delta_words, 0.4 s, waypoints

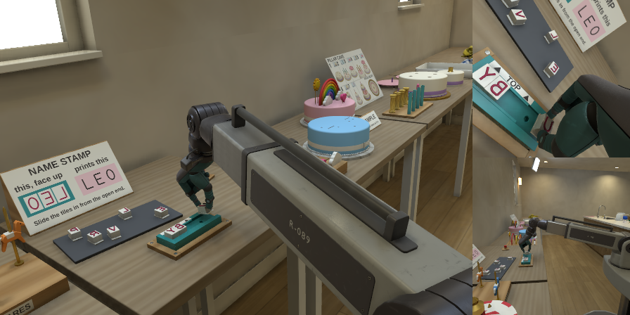R -107 439 898, 29 96 3, -76 21 62, 4, tips 15 29 121, 15 65 123, 7 32 70, -8 29 64, -17 31 57. Base. Camera 1358, -2 34 94, 100 6 0

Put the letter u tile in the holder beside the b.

R down 9 near 2 tipaway 0 close 4t502521492i504479494m500500500r500500498l501500501 B500500500
